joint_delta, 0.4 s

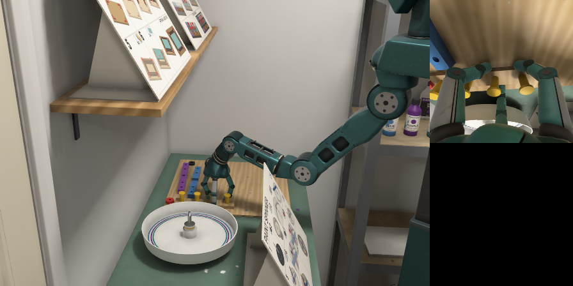R joints -12 32 74 -3 -69 -166, 599 120 30, -6 9 -99, -100 -1 6, 53, tips 0 -29 152, 31 18 153, -34 19 159. Torso joints 701. Base. Camera -344 1258 869, 59 -71 -39, -76 -65 1

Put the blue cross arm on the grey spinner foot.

R499507533498459504522t500484500i515508499m493504494 B500500500
